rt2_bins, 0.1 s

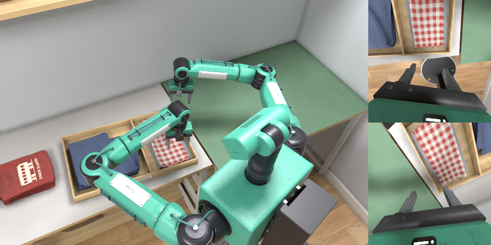R 633 -233 996, 1 0 -100, 64 77 1, 71. L 456 -50 993, 0 0 -100, -58 -82 0, 71. Base. Camera -161 558 2166, 45 -46 -76, -70 -72 3

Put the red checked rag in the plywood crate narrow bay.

0 116 122 133 128 127 121 77 124 137 133 128 128 121 76 128 128 128
